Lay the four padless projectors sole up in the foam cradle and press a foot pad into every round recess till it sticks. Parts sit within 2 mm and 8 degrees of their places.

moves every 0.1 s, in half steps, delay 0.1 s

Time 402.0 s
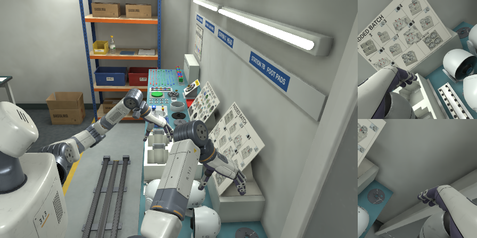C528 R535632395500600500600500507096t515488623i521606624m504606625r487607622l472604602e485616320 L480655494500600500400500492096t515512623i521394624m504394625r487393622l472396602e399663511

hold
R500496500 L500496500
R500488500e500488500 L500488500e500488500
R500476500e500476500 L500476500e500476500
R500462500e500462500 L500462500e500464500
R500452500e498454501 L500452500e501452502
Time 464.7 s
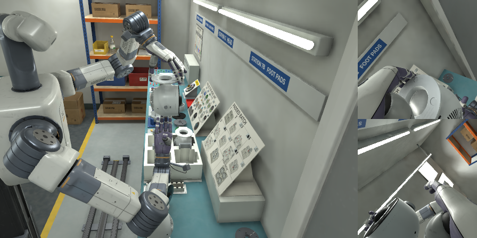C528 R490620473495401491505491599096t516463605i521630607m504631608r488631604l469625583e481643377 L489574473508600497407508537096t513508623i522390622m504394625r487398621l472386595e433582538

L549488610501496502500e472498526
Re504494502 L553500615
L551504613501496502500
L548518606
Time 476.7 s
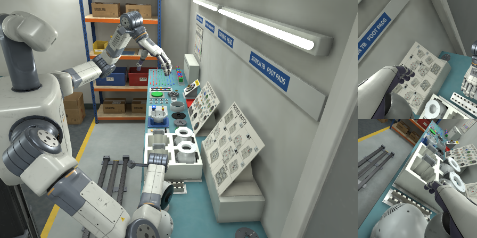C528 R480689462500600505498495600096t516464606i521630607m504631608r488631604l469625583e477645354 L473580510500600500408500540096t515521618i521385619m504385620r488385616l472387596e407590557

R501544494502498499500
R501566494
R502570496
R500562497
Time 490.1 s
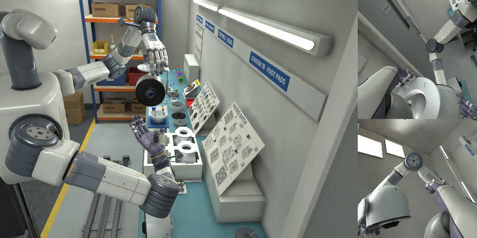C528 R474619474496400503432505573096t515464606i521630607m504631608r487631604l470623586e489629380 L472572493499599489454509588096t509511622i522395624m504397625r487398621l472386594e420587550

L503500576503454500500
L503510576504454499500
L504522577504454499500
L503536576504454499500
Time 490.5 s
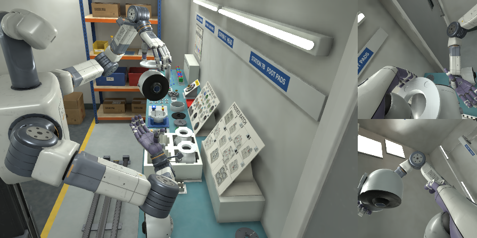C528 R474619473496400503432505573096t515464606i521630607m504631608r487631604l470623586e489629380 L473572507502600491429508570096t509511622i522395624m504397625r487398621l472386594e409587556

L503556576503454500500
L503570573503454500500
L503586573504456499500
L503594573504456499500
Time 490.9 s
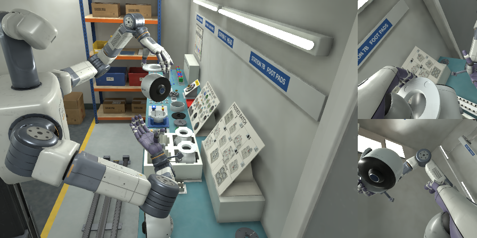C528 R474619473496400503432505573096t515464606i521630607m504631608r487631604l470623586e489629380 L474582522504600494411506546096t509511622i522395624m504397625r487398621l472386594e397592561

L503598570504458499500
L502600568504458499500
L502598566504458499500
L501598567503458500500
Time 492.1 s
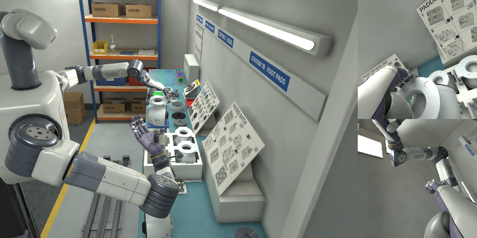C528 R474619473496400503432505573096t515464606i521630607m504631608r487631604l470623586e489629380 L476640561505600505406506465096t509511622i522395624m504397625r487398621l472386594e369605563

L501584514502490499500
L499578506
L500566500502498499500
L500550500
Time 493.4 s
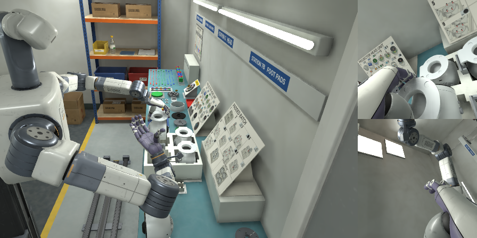C528 R474619473496400503432505573096t515464606i521630607m504631608r487631604l470623586e489629380 L477665565505600506410507457096t509511622i522395624m504397625r487398621l472386594e369613561

L502532499
L500536500e504504499
L500540500e506508498
L500548500
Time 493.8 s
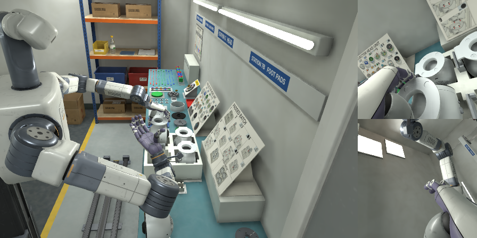C528 R474619473496400503432505573096t515464606i521630607m504631608r487631604l470623586e489629380 L477671565505600505410507457096t509511622i522395624m504397625r487398621l472386594e370615561

L499558498
L499562498
L497560500
L499550498
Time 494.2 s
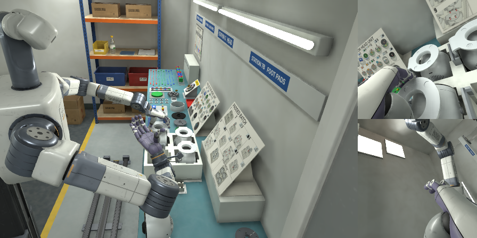C528 R474619473496400503432505573096t515464606i521630607m504631608r487631604l470623586e489629380 L477683565505600505410507457096t509511622i522395624m504397625r487398621l472386594e371618560

L500540500
L500528500
L502522499
hold
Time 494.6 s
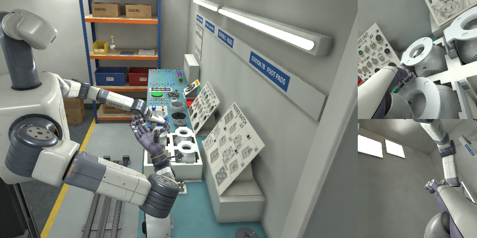C528 R474619473496400503432505573096t515464606i521630607m504631608r487631604l470623586e489629380 L477691565505600505410507457096t509511622i522395624m504397625r487398621l472386594e372622558

hold
L498502501
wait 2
L499504498t499493501i500504501m500500501r500503501
Lt500501500i500501500m500501500r500501500
Lt500503499i500498499m500498500r500498500l500498498
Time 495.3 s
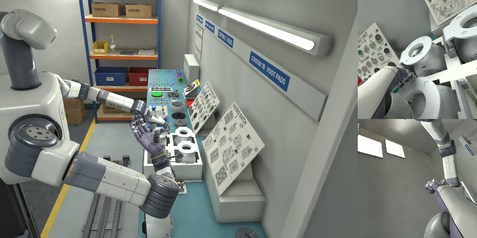C528 R474619473496400503432505573096t515464606i521630607m504631608r487631604l470623586e489629380 L477692565505600506410507457096t509511621i522395624m504396625r487398621l472386594e372623558

Lt500505498i500496498m500497500r500497500l500496496
Lt504507497i500492496m500488495r500490497l499495495
Lt501508496i499492495r500487495l500498499
Lt504504498i499495497m500493496r501490496l500503503
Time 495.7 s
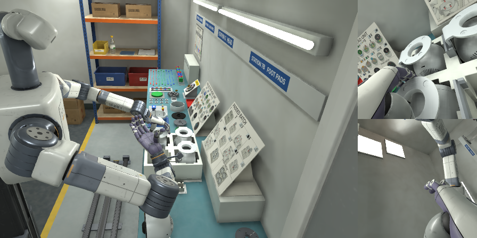C528 R474619473496400503432505573096t515464606i521630607m504631608r487631604l470623586e489629380 L477692565505600506410507457096t509515620i522391622m504393625r487395621l472383592e372623558

L500498500t503501500
Lt501499500l500505505
Lm500501500
Lt501500500
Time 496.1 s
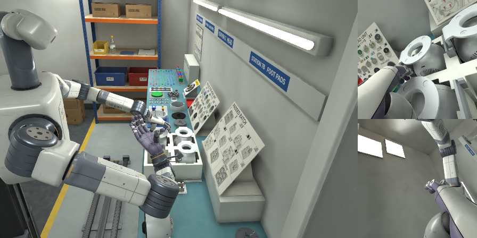C528 R474619473496400503432505573096t515464606i521630607m504631608r487631604l470623586e489629380 L477692565505600506410507457096t514521618i521385619m504384620r488384617l472385594e372623558

Lt502501500
hold
R503498500 L500496500
R517492504498504510500 L500480500
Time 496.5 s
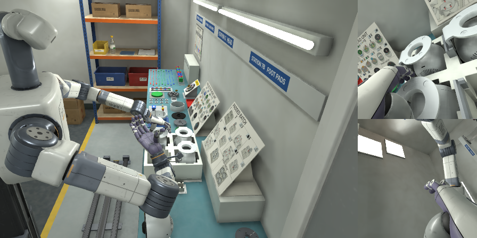C528 R474619473496400503432505573096t515464606i521630607m504631608r487631604l470623586e489629380 L477692565505600506410507457096t515521618i521385619m504385620r488384617l472387596e372623558

R534482510497510521500 L500458500
R552472516494516534500 L502430499
R564466518492520540500 L501410492500504500500
R572470516488520546500 L499394480498510501500
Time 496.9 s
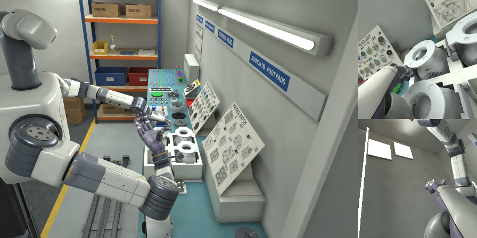C528 R480616475508400505436499577096t515464606i521630607m504631608r488631604l470623586e489629378 L477685565505600506410507456096t515521618i521385619m504385620r488384617l472387596e371620559

R574476512487520547500 L496390467498516501500
R576484507487518547500 L498388453498522501500e490452513
R575490506487516547500 L497390443500526503500
R571500504485514548500 L496392439498528504500
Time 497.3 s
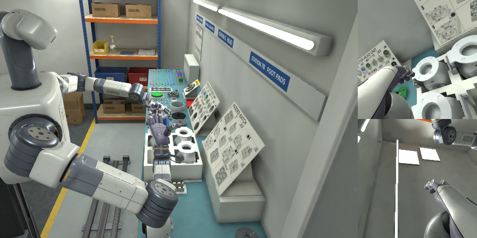C528 R495611478538408509449488585096t515464606i521630607m504631608r488631604l470623586e488631374 L477665559506600505407507465096t515521618i521385619m504385620r488384617l472387596e369612561

R568508501485514548500e497504477 L495394440498528504500
R563516498485512548500 L496392439497528503500
R560522495485510548500 L497392440497528503500
R553530492484508550500 L499394439497528503500
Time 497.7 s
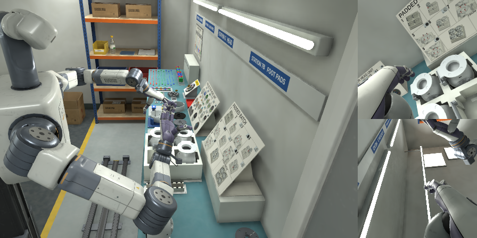C528 R510613478565425512462482591096t515464606i521630607m504631608r488631604l470623586e487632370 L476644548504600504402505483096t515521618i521385619m504385620r488384617l472387596e369606563

R549534491484508550500 L497394440500528503500
R545542489485508548500 L496392439500528503500
R538546487484506547500e498498478 L496392439498528504500
R531550485483506548500e502492477 L497394440497528503500
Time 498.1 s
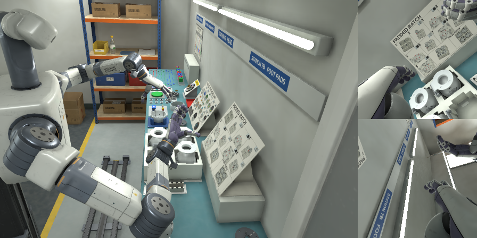C528 R520621477586451514474481595096t515464606i521630607m504631608r488631604l470623586e486634365 L475623536504600502400504501096t515521618i521385619m504385620r488384617l472387596e376603563

R524554483484504550500e504490476 L497394440497526503500
R519560479484504550500e502490477 L497392440500526503500
R514562476484502550500 L496392439500528503500
R505562475484502550500 L498392437500528503500
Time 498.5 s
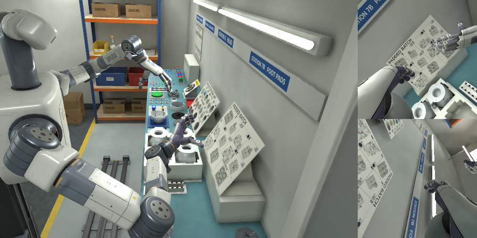C528 R525631474597478515482484597096t515464606i521630607m504631608r488631604l470623586e486633361 L474605526502600501401502517096t515521618i521385619m504385620r488384617l472387596e388598563

R500564472484502550500e501488486 L497396440498526504500e570448481
R490566469484500550500e507476474 L498412450497522503500
R486568465484500550500e509470470 L498434463498518501500
R480566462484500550500 L498464478
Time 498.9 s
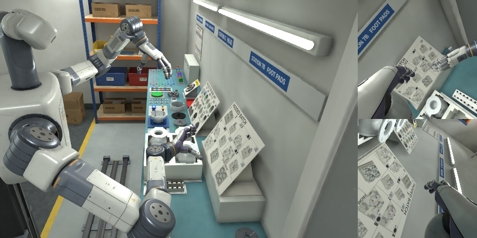C528 R526646468598516514488490599096t515464606i521630607m504631608r488631604l470623586e486630356 L473583513500600500407500536096t515521618i521385619m504385620r488384617l472387596e401589559

R474566462482500551500
R467564457482498551500
R463564455482498551500
R458564449484498550500
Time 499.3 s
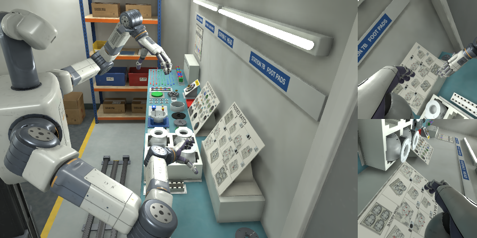C528 R521660461587547511489498599096t515464606i521630607m504631608r488631604l470623586e488624350 L473578510500600500408500540096t515521618i521385619m504385620r488384617l472387596e404586558

R454558447484500550500
R450556443484498550500 L500500500
R446552441484498550500e500462469
R444550438484498550500
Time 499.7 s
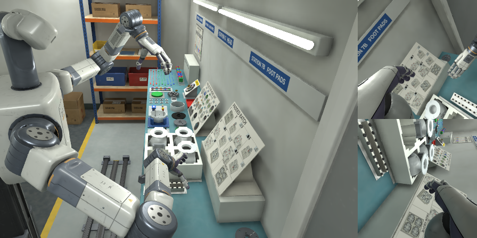C528 R513671452571571506488504599096t515464606i521630607m504631608r488631604l470623586e487619344 L473579510500600500408500540096t515521618i521385619m504385620r488384617l472387596e404586558

R442544436484498550500
R441540432485498551500
R439536426485496551500
R438532421488496551500
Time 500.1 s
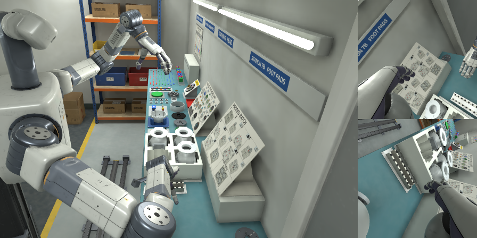C528 R500682438541591497483510598096t515464606i521630607m504631608r488631604l470623586e487612337 L473579510500600500408500540096t515521618i521385619m504385620r488384617l472387596e404586558

R441528425489496550500
R451520437492496543500
R462514451493498532500
R479508471497498518500
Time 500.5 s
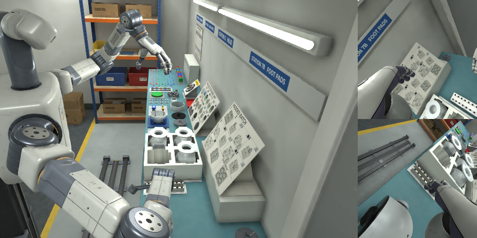C528 R487687424511599491477511597096t515464606i521630607m504631608r488631604l470623586e483608329 L473579510500600500408500540096t515521618i521385619m504385620r488384617l472387596e404586558

hold
hold
hold
R500522497
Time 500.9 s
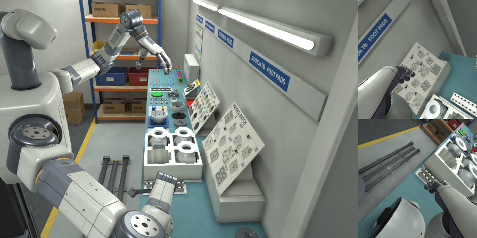C528 R484688420503599490475510596096t515464606i521630607m504631608r488631604l470623586e482608327 L473579510500600500408500540096t515521618i521385619m504385620r488384617l472387596e404586558

R501544494498502501500
R501564494
R502568496e505524519
R500560497
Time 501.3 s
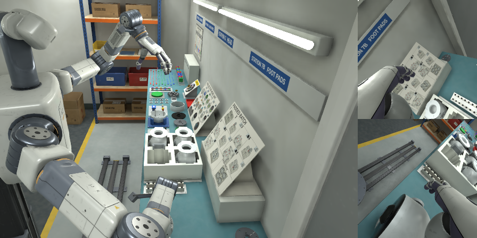C528 R484695419502599489476511597096t515464606i521630607m504631608r488631604l470623586e482611328 L473579510500600500408500540096t515521618i521385619m504385620r488384617l472387596e404586558

R500546500
R500526500
hold
hold
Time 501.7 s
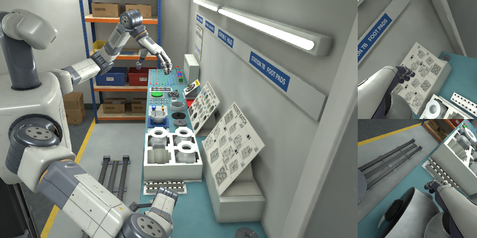C528 R484705419502599489476511597096t515464606i521630607m504631608r488631604l470623586e482614331 L473579510500600500408500540096t515521618i521385619m504385620r488384617l472387596e404586558

hold
Rt500508507i500487510m500488510r500488510l502488511
Rt500512509
Rt500511509i500487510m500488510r500488510l501488510
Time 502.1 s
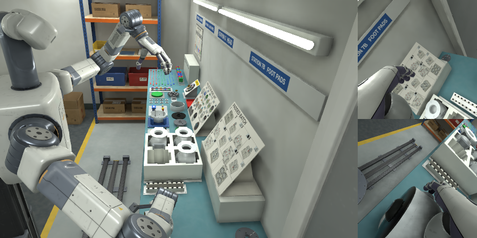C528 R484705419502599489476511597096t515465608i521628609m504629610r488629606l471620589e482614331 L473579510500600500408500540096t515521618i521385619m504385620r488384617l472387596e404586558

Rt500504504i500497502m500488508r500488508l500492506
Rt500500499i500496502m500499500r500496503l499504497
Rt500509503i499491503m500497498r500497501
Rt500520508i499486505m500496498
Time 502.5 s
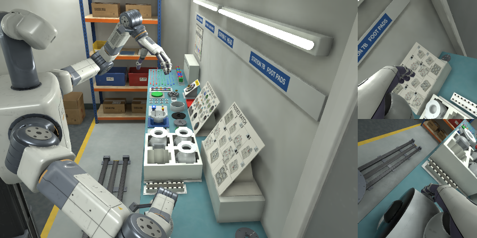C528 R484704419502599490476510597096t516471614i521620616m504618620r487616617l472606601e482614331 L473579510500600500408500540096t515521618i521385619m504385620r488384617l472387596e404586558

Rt500523510i499486505m500494501r500497501
Rt500519507i500481507m500488505r500495502l500498502
Rt499522507m500488505l500496503
Ri500480508l500495503
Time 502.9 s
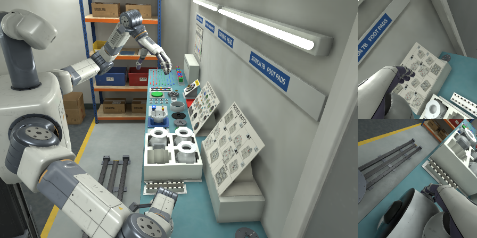C528 R484704419502599490476511597096t516478618i521616617m504616619r487615617l471611598e482614331 L473579510500600500408500540096t515521618i521385619m504385620r488384617l472387596e404586558

Rt499524506m500489503
Rt498524506r501496501l500499501
R500502497i500483506
R500492497
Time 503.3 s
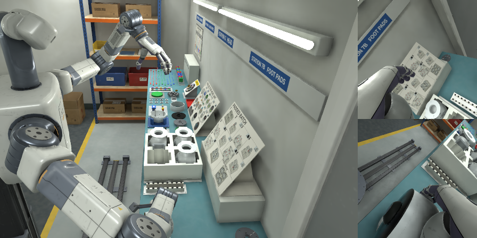C528 R484704419502600490476510597096t516477617i521614619m504615620r487614617l471607600e482614330 L473579510500600500408500540096t515521618i521385619m504385620r488384617l472387596e404586558

R502476499
R503452500
R501428502
R498404501
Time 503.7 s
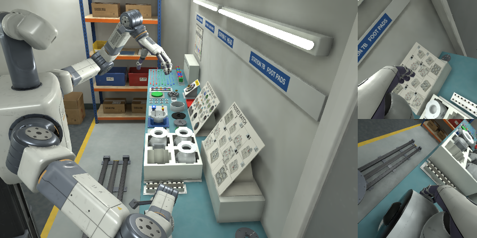C528 R485699419502599489476511597096t515477617i522615619m504615620r488614617l472607601e482613329 L473579510500600500408500540096t515521618i521385619m504385620r488384617l472387596e404586558

R498394501
R498404501
R500428500
R500460500t498523507m501490503
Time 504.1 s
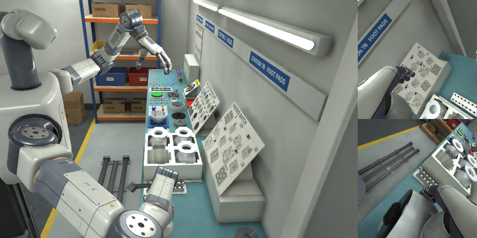C528 R484681419502599490476511597096t515477617i522615619m504615620r488614617l472607601e481605325 L473578510500600500408500540096t515521618i521385619m504385620r488384617l472387596e404586558

Re503486500
R500496500
hold
hold
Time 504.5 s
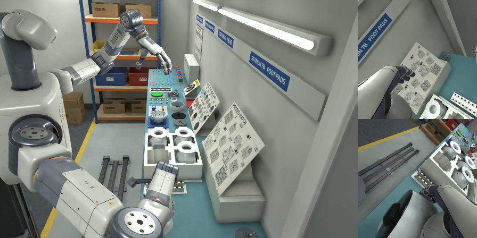C528 R484677419502599489476511597096t514476617i522614619m504614621r488613617l472607601e481603324 L473579510500600500408500540096t515521618i521385619m504385620r488384617l472387596e404586558

R504510505498496491500t500524507i498484505r500497502 L500500497t500502499i500498499m500498499r500499499l500499499
R509522511498492481500 L502498493
R515534519497486468500 L504498489r500499499
R521538522497482458500m500491502r500494502 L505498488
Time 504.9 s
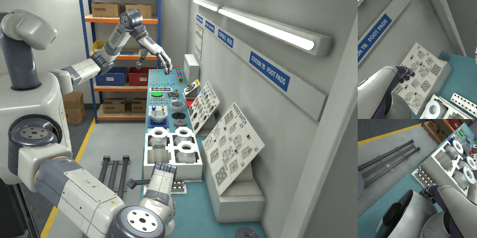C528 R486680420510599488474514596096t515476617i521614619m504614621r488613618l472607601e482603325 L473578509500600500408500540096t515523617i521384618m504383619r488383616l472388597e405586558

R526538528498480453500 L506498485l500498498
R527532532500480453500 L506498482499500498500
R529522538503480453500 L506498479
R530514543506482451500 L507496476
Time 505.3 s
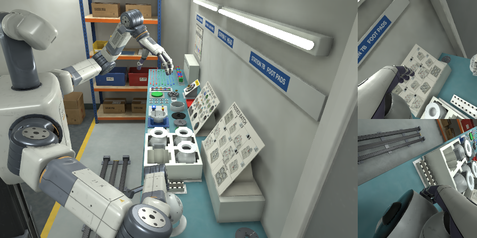C528 R492687425540591491467524592096t516476617i521614619m504614621r487612618l472607601e485608331 L475578506501600499408501540096t515523617i521383618m504383619r488383615l472388597e407586557

R531504547508482450500 L507496474
R529498548509482451500 L508496472499500498500
R529488551512484451500 L508496472
R528482552512484451500t497523507r501495502 L510496474
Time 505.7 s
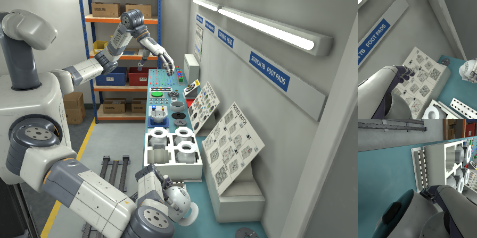C528 R499687435567575501465530589096t517476617i521614619m504614621r487612618l472607601e486615337 L476577501501600499408502540096t515523617i521383618m504383619r488383615l473389597e410585555

R527474555513486450500 L508496472500500497500
R524468555515486452500t496523507 L508496472
R523462556516488450500 L508496472499498498500
R520456553516488450500t495524507r501494502e493532524 L508496472499498498500
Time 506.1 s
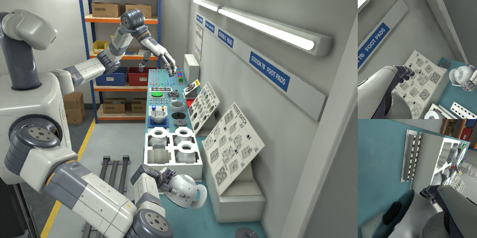C528 R505682446586549513467533589096t517476617i521614619m504613621r488612619l472607601e485623341 L478577496502600499408503540096t515523617i521383618m504383619r488383615l473389597e414584553

R518450550516490450500e495530525 L508496472
R517446549516492450500e495528522 L508496472
R512442547517492452500e492532525 L508496472499500498500
R508438545519492451500e492528525 L508494472
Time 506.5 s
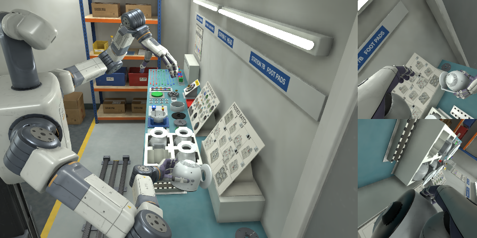C528 R509673455595522522472533590096t516476617i521614619m504613621r488611619l472607601e484629346 L480576492503600499408503539096t515523617i521383618m504383619r488383615l473388597e417582551

R507436541519494451500 L508496472
R503434539518496449500 L510496471500500497500
R502430534518496449500 L510496471
R497430531516496450500t495524506i500485504 L508496472
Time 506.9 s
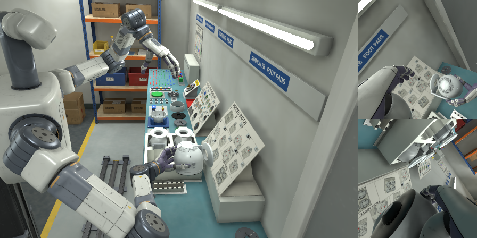C528 R510658464595484526479529593096t516476617i521614619m504613621r488611619l472607601e483634351 L482575486504600498408505539096t515523617i521383618m504383619r488383615l472388597e421581549

R494430528517498452500e503510529 L508496472499500498500
R492430525519500451500e505508532 L508496472
R488430523518500449500t494523506i500485505r501492503e505506532 L508494472499500498500
R487430519518500449500e504504530 L508494472499500498500
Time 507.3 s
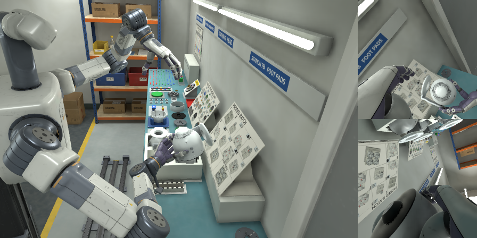C528 R509643469585452523487524596096t516477618i521614619m505614621r488612619l472607601e483636356 L484574480505600498408506539096t515523617i521383618m504383619r488383615l472388597e424580546

R481432515518500449500e505500532 L508496472
R480434514518502449500t495522506r500490503e508498532 L508498472499500498500
R478438511516504450500e508496532 L508498475
R476442509516504450500e508494532 L508496478500498497500
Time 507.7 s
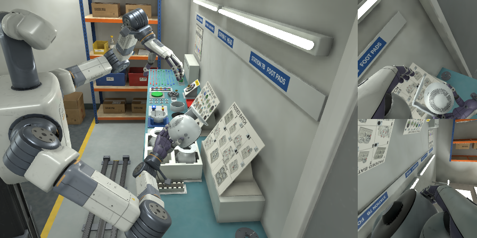C528 R506631472568428517493517598096t515477617i521614619m505614621r488612619l472607601e484637362 L485574476506600497408506539096t515523617i521383618m504383619r488383615l472388597e428578543

R474446506516504450500e508492532 L506496482
R471450506516504450500e509490534 L503496482
R471454506516504450500e511488532 L503498485
R471456503515504452500e511486532 L504498486
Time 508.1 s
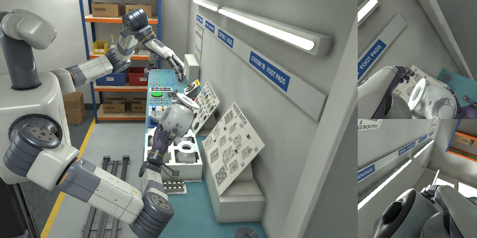C528 R499619473537407505501505600096t515476617i521614619m505614621r488612619l472607601e485636368 L487573471507600497408507538096t515523617i521383618m504383619r488383615l472388597e430577541

R471462503516504453500e510486531 L505500491
R473468502514506455500e509484529 L504498492499500498500
R478476502511506463500
R483482501507504474500
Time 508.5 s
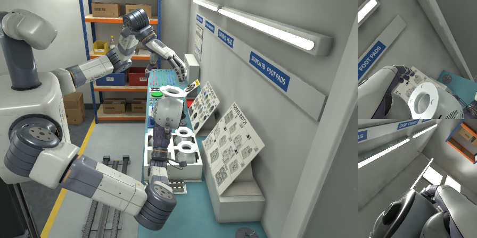C528 R492612473508400495504495600096t514476617i521613619m505614621r488612619l472607601e487633374 L488573469507600497408508538096t515523617i521383618m504383619r488383615l472388596e431576539

R490488500504502486500
R494494499502500493500
R500498500t498522506m499490501
hold
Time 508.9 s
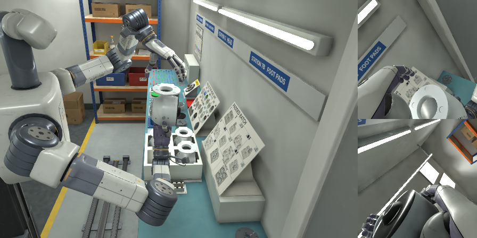C528 R490610473498400492504492600096t514476617i521613619m505614621r488612619l472607601e488632376 L488573469508600497408508538096t515523617i521383618m504383619r488383615l472387596e431576539

hold
L501520502498500504500
L503538503499500508500
L504552502499500508500
